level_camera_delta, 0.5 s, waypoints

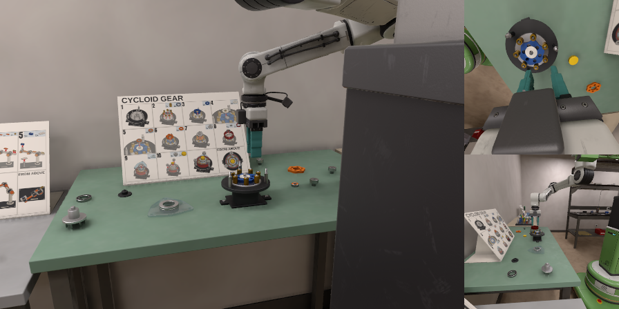R 56 250 908, 0 100 0, -16 0 99, 37. Base. Camera 389, 0 28 96, 100 1 0

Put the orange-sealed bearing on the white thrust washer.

R588539569500533500505 B500500500
